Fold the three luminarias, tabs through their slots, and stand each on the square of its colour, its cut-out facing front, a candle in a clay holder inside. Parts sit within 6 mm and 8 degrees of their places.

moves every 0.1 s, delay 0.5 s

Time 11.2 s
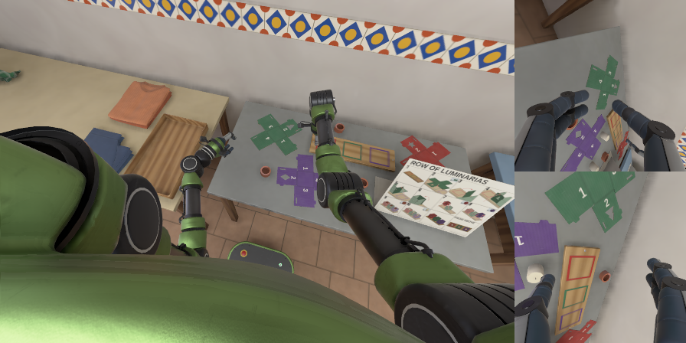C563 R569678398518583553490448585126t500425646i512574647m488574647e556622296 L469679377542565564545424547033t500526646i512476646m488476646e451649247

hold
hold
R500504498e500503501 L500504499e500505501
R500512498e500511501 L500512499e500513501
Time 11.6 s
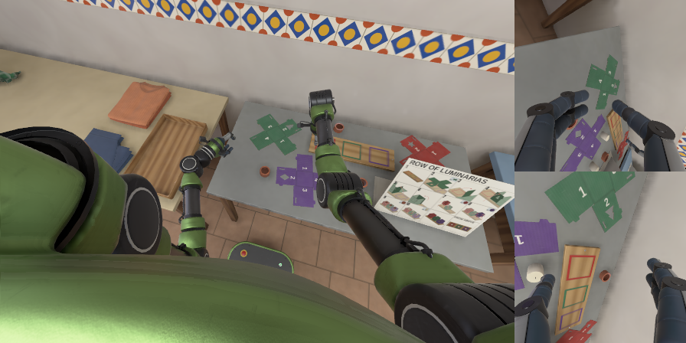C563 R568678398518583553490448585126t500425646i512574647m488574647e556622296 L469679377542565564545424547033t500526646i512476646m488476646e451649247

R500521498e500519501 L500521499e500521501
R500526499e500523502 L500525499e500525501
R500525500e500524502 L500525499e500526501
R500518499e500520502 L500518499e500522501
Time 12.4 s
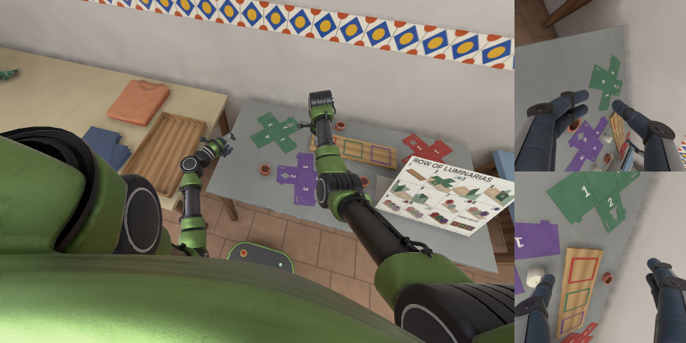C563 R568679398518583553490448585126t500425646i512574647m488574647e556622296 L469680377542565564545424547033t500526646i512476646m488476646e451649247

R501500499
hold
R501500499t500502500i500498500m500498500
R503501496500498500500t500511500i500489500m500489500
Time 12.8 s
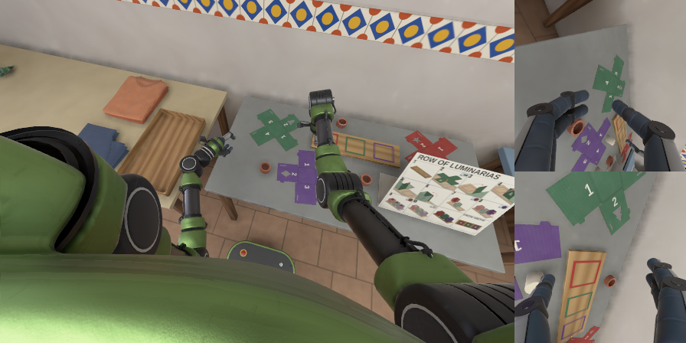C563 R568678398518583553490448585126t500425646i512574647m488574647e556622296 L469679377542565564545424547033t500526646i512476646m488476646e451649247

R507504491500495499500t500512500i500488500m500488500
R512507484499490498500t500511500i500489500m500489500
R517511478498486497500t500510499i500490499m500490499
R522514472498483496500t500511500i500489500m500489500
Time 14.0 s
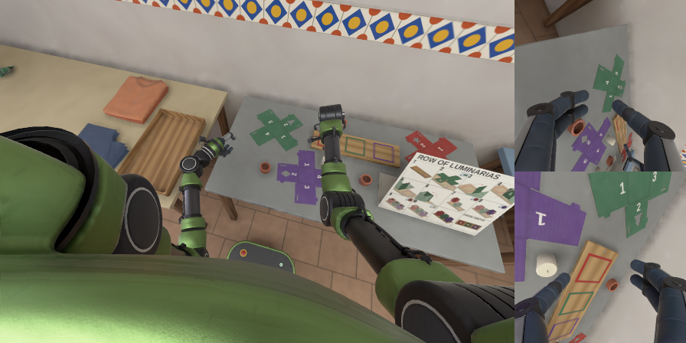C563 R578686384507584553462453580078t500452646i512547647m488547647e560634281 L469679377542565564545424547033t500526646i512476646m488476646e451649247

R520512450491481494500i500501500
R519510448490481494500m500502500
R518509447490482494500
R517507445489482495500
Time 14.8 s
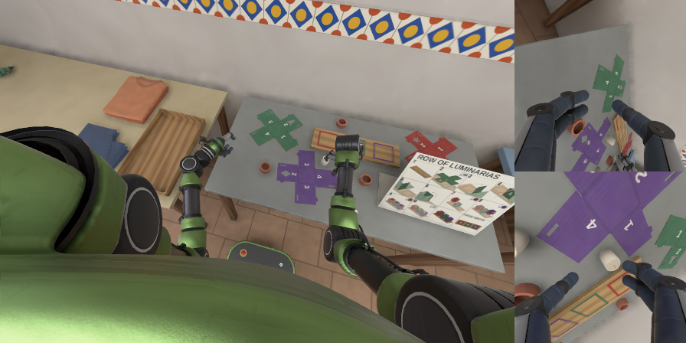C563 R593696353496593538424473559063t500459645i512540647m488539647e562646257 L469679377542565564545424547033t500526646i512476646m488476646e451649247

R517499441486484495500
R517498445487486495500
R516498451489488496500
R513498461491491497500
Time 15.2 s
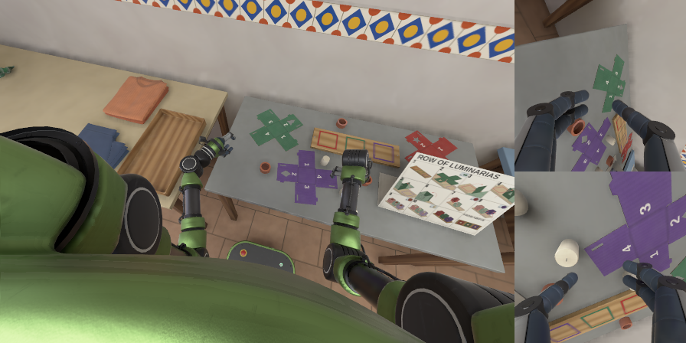C563 R598698334495597524412484545064t500459645i512540647m488540646e560649245 L469679377542565564545424547033t500526646i512476646m488476646e451649248

R510498470493494498500
R506498481495496498500
hold
hold
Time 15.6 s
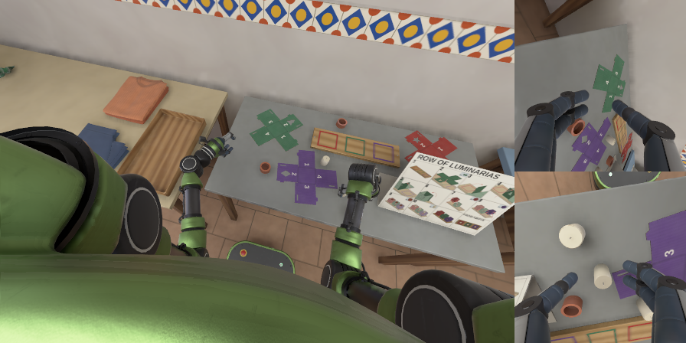C563 R604698315498600508405495530064t500459645i512540647m488540646e557650234 L469679377542565564545424547033t500526646i512476646m488476646e451649248

R500500499500500500500
hold
hold
R499505499
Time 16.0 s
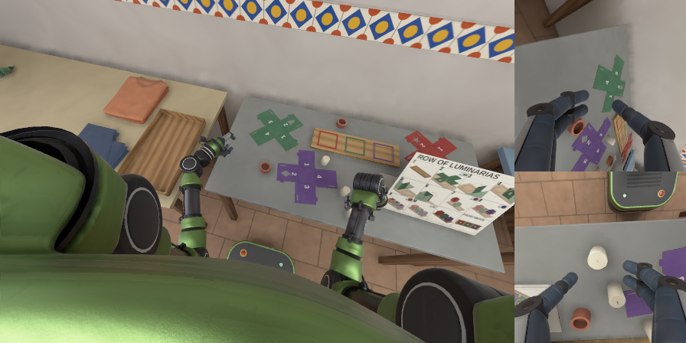C563 R608697305500600500403500523064t500459645i512540647m488540646e556650230 L469679377542565564545424547033t500526646i512476646m488476646e451649248

R499512498
R499519497
R499523497
R499524497
R499523498
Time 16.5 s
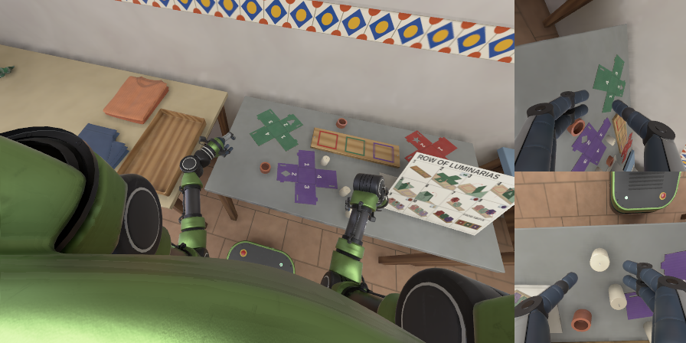C563 R608698305500600500403500522064t500459645i512540647m488540646e556650230 L469679377542565564545424547033t500526646i512476646m488476646e451649248

R500520499
R500517499
hold
R500505499
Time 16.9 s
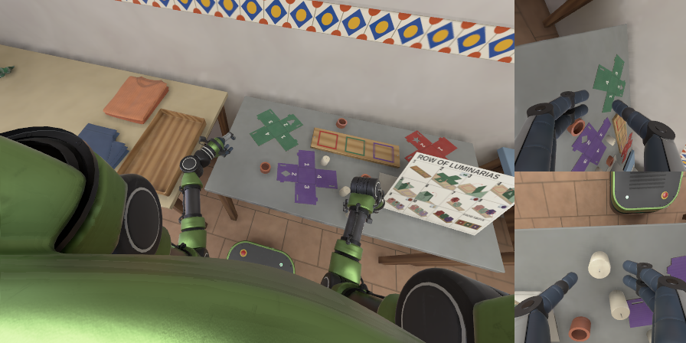C563 R607705304500600500403500522064t500459645i512540647m488540646e555650229 L469679377542565564545424547033t500526646i512476646m488476646e451649248

hold
hold
hold
hold
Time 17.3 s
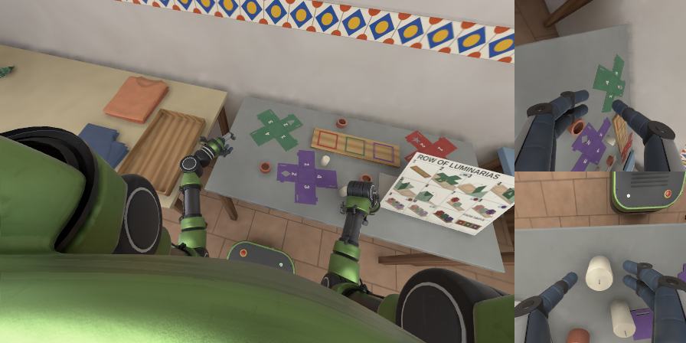C563 R607711304500600500403500522064t500459645i512540647m488540646e555650229 L469679377542565564545424547033t500526646i512476646m488476646e451649248

hold
R499499499
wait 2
R500499499t500508500i500492500m500492500
Rt500512500i500488500m500488500
Rt500512500i500488500m500488500
Rt500512500i500488500m500488500
hold
Rt500504499i500497499m500497499
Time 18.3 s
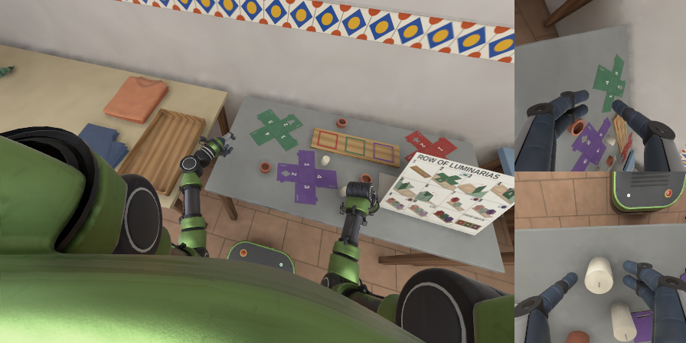C563 R607712304500600500403500522064t500459645i512540647m488540646e555650229 L469679377542565564545424547033t500526646i512476646m488476646e451649248

Rt500507498i500495499m500495499
Rt500509497i500493498m500493498
Rm500492498
Rt500509498i500493498m500491498
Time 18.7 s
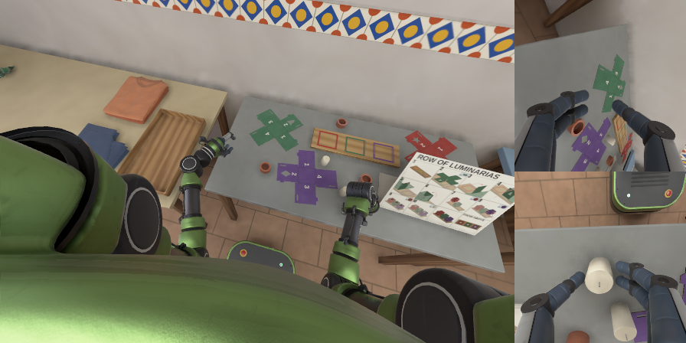C563 R607711304500600500403500522036t500473646i512526647m488526647e555650229 L469679377542565564545424547033t500526646i512476646m488476646e451649248

Rt500505499i500496499m500494499
hold
hold
R500491499
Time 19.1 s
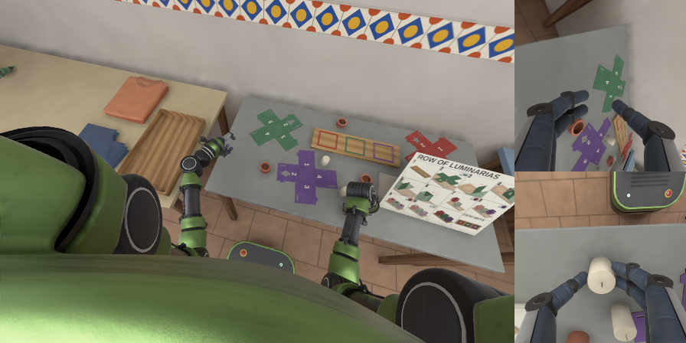C563 R607711304500600500403500522031t500476645i512524646m488525646e555650229 L469679377542565564545424547033t500526646i512476646m488476646e451649248

R499481499
R499467500
R497459501500499500500
R489460506500495500500
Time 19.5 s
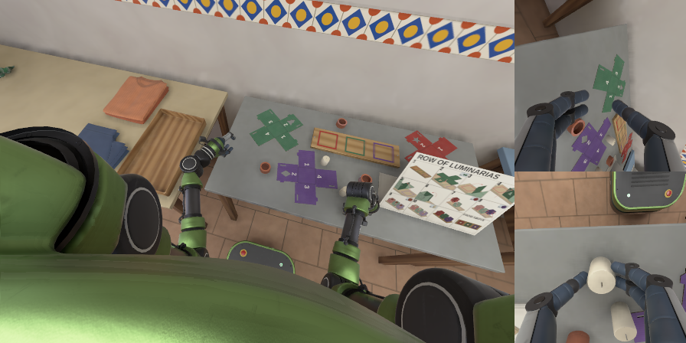C563 R607711304500600500403500522031t500476645i512523646m488524647e555650229 L469679377542565564545424547033t500526646i512476646m488476646e451649248

R480468511500490500500
R468481518500484500500
R460491524500480500500
R454497527500478500500
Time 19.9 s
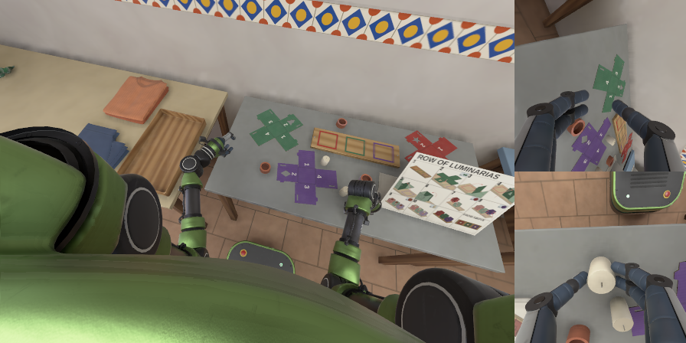C563 R607706304500600500403500522031t500476645i512523646m488524647e555650229 L469679377542565564545424547033t500526646i512476646m488476646e451649248

R452498528500477501500
R452499527500477501500t500507498i500495499m500493498
R452499527500476501500t500508498i500494499m500492498
R453499527500476501500t500509498
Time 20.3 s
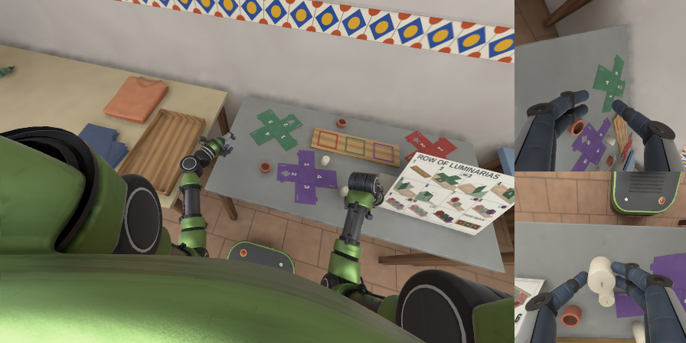C563 R600695309500600500400500510031t500476645i512523646m488524647e555650229 L469679377542565564545424547033t500526646i512476646m488476646e451649248

R453499528501476501500
R452499528501477501500
R452499528501477500500
R452499528500477500500
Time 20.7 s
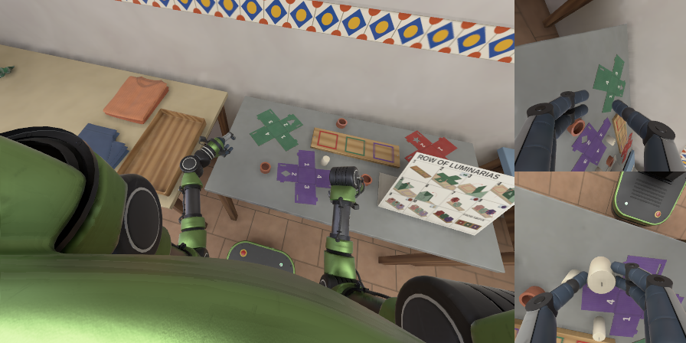C563 R586694317500600500401500486031t500476645i512523646m488524647e555650230 L469679377541565564545424547033t500526646i512476646m488476646e451649248

R452499527500477501500
R452499527500476501500
R453499527501476501500
R453499528501476501500
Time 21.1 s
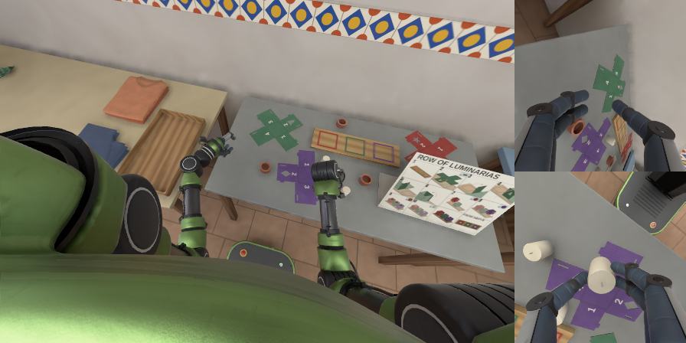C563 R570694327500600500409500459030t500476645i512523646m488524647e555650234 L469679377541565564545424547033t500526646i512476646m488476646e451649248

R453499527501477501500
R453499527501477501500
R454498527501477501500
R454499527500477501500
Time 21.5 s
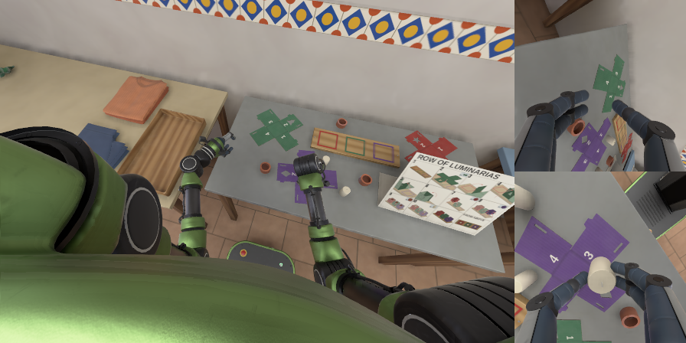C563 R554694337501600499423500436030t500476645i512523646m488524647e553649241 L469679377541565564545424547033t500526646i512476646m488476646e451649248

R454499526500477500500
R455499525500477500500
R456499525501477501500
R458499524501478501500
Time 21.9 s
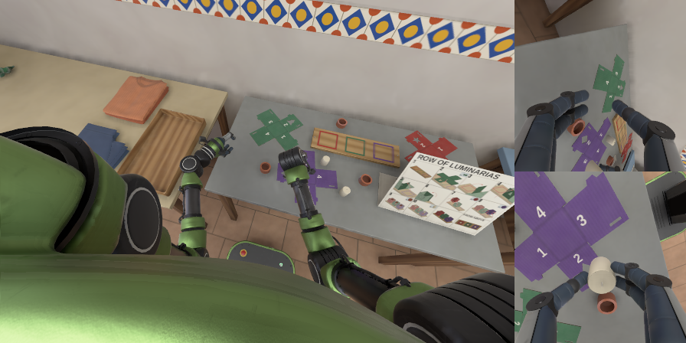C563 R536694348500600500446500416030t500476645i512523646m488524647e549647251 L469679377542565564545424547033t500526646i512476646m488476646e451649248

R462499521501480501500
R470499517501484501500 L501499499
R478499512501488501500
R488499507
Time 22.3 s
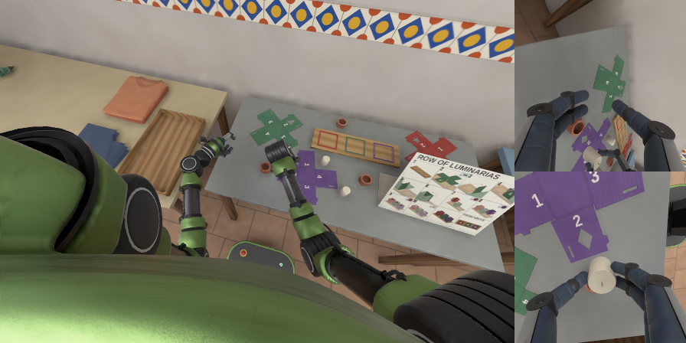C563 R522694356501600499468500405030t500476645i512523646m488524647e545645258 L469679377542565564545424547033t500526646i512476646m488476646e451649248

R495499502500497500500t500506498i500495499
Rt500505499i500496499m500494498
hold
hold
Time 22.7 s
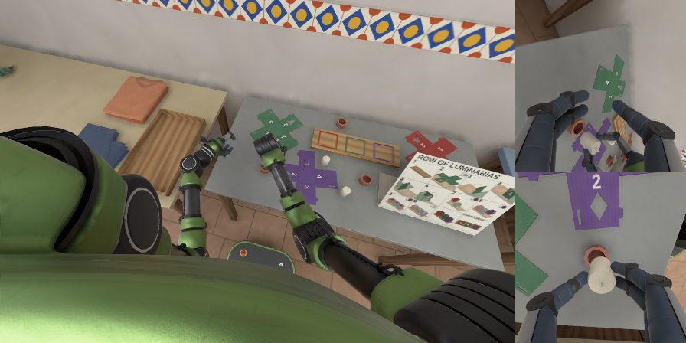C563 R508694364500600500494500400030t500476645i512523646m488524647e540641267 L469679377542565564545424547033t500526646i512476646m488476646e451649247

Ri500497499
hold
R501499498
hold
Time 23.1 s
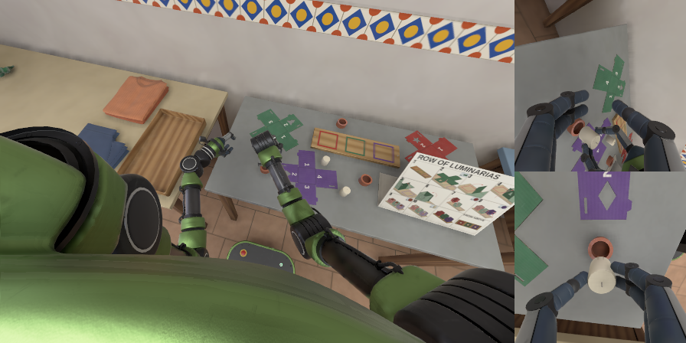C563 R505694366500600500498500400030t500476645i512523647m488524647e539640268 L469679377542565564545424547033t500526646i512476646m488476646e451649247

hold
R501499499
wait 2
R506505499
R511511499
R514516498
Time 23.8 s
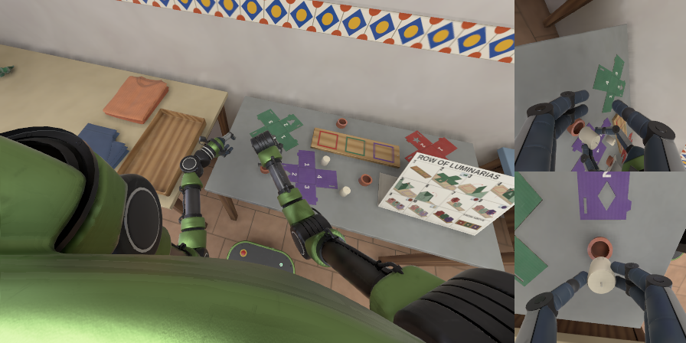C563 R506694366500600500498500400031t500476645i512523646m488524646e539640268 L469679377542565564545424547033t500526646i512476646m488476646e451649247

R513517499
R509518499
R505519499
R502518499
R501516498
R501515498
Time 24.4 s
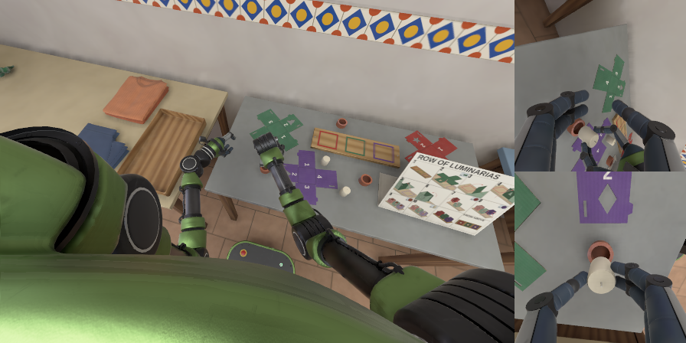C563 R509698366500600500498500400031t500476645i512523646m488524646e540641267 L469679377542565564545424547033t500526646i512476646m488476646e451649247

R500514499
R500509499
R500504499
hold
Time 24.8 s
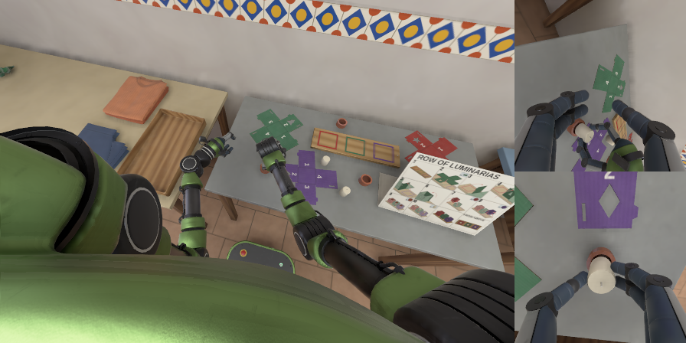C563 R510704366500600500498500400031t500476645i512523646m488524646e541641268 L469679377542565564545424547033t500526646i512476646m488476646e451649247

hold
hold
Rt500505499m500496499
Rt500502500i500499500m500499500
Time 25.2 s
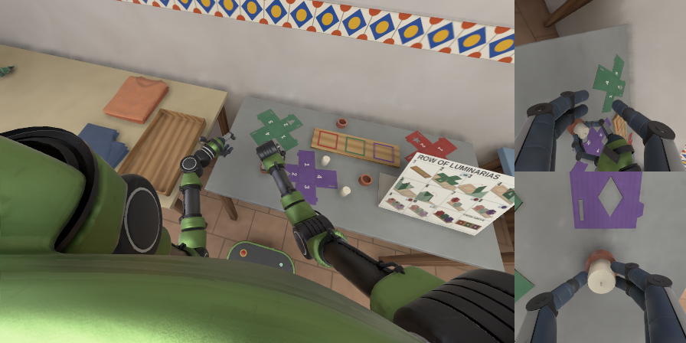C563 R510709366500600500498500400031t500476645i512523646m488524646e541641268 L469679377542565564545424547033t500526646i512476646m488476646e451649247

Rt500499500i500501500m500501500
Rt500498500i500502500m500502500
Rt500497500i500504500m500503500
Rt500496500i500505500m500504500
Rt500488500i500512500m500512500
Rt500481500i500519500m500519500
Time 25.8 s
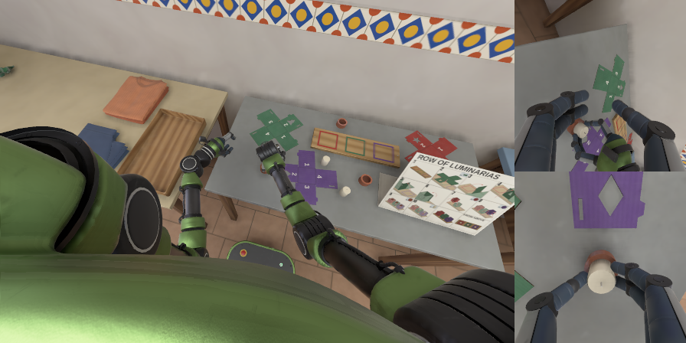C563 R510709366500600500498500400031t500475646i512523646m488524646e541641268 L469679377542565564545424547033t500526646i512476646m488476646e451649247

Ri500517500m500516500
hold
hold
hold
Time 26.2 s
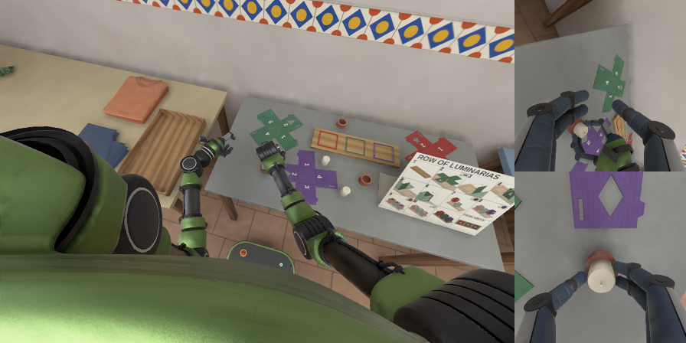C563 R510709366500600500498500400037t500472646i512526647m488527646e541641268 L469679377542565564545424547033t500526646i512476646m488476646e451649247

Rt500499500
hold
hold
hold
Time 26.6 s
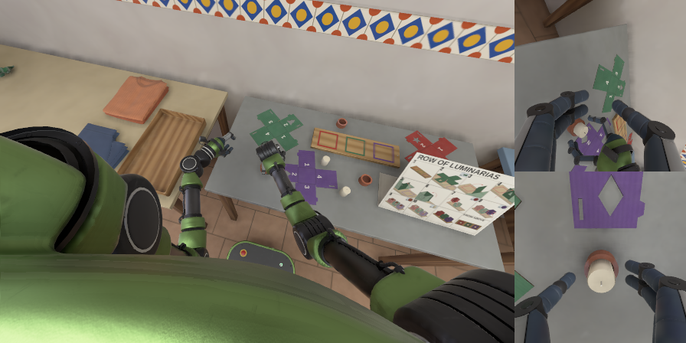C563 R510709366500600500498500400072t500455646i512544647m488544647e541641268 L469679377542565564545424547033t500526646i512476646m488476646e451649247

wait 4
R501500499
R501504499
R500508499
R500511498
R500513498t500504500i500496500m500496500
R500513498t500511500i500488500m500488500
R500512499t500511500m500488500
Rt500512500i500488500m500488500
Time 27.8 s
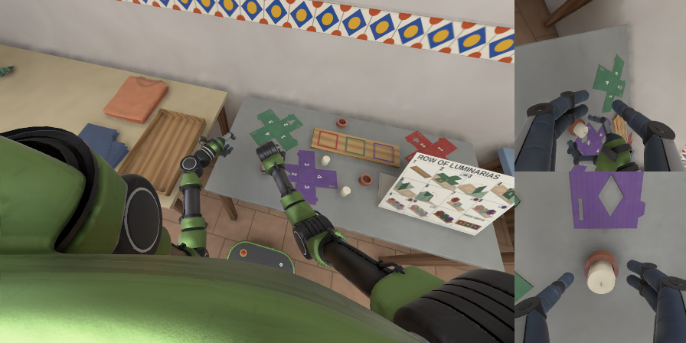C563 R510711365500600500498500400075t500453646i512546647m488545647e541640268 L469679377542565564545424547033t500526646i512476646m488476646e451649248

Rt500502500i500498500m500498500
Rt500506499i500496500m500496500
R501500498t500508498i500494499m500493499
Rt500510498i500493499m500492499
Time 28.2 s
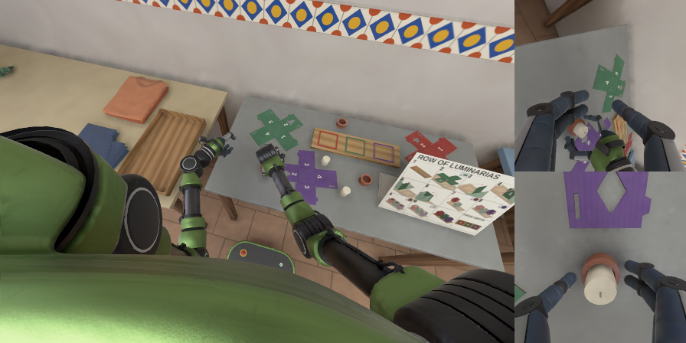C563 R510715365500600500498500400063t500459646i512540647m488539647e540640269 L469679377542565564545424547033t500526646i512476646m488476646e451649247

Rt500510498i500492499m500491499
Rt500510498m500491498
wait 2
R500491499
R500482499
R500468500
R501459499
R504456499500501500500
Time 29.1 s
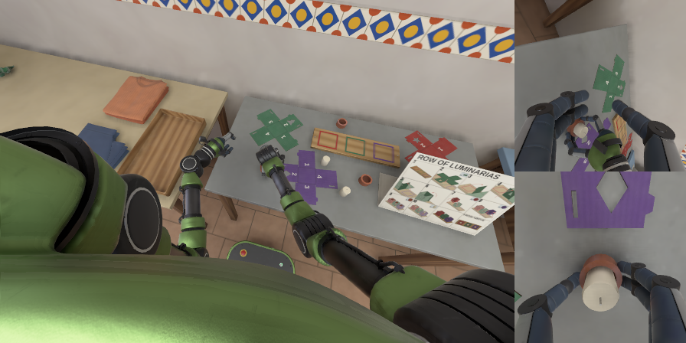C563 R510716365500600500498500400048t500467645i512532647m488532646e540640269 L469679377542565564545424547033t500526646i512476646m488476646e451649248

R508460498500504500500
R516470497500510500500
R524480497500515500500
R531488497500519500500
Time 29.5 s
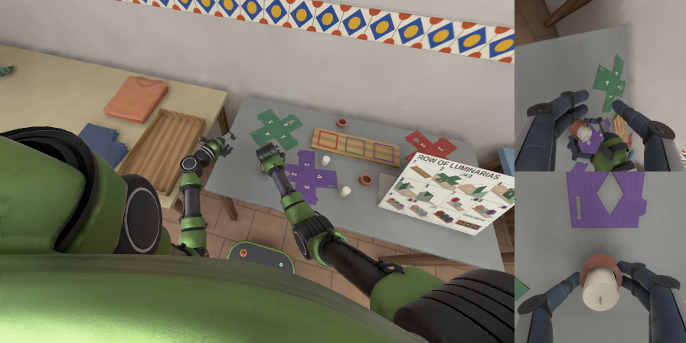C563 R510710365500600500498500400048t500467645i512532647m488532646e540641268 L469679377542565564545424547033t500526646i512476646m488476646e451649247

R534493496500521500500
R536495496500522500500
R536496495500523500500
R536495496500523500500
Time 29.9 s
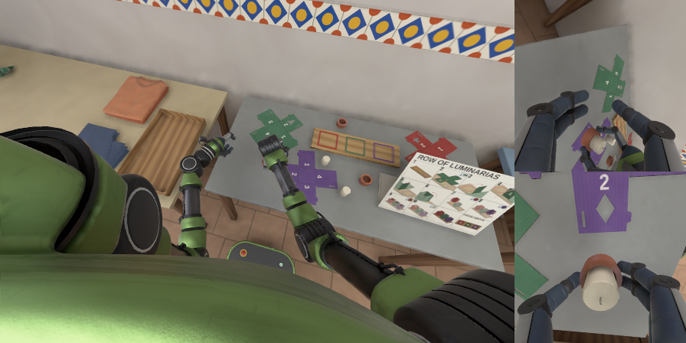C563 R514697365500600500488500401048t500467645i512532647m488532646e542642266 L469679377542565564545424547033t500526646i512476646m488476646e451649248

R536495496500523500500
R536495496500523499500
R536495496500523499500
R536496495500522500500
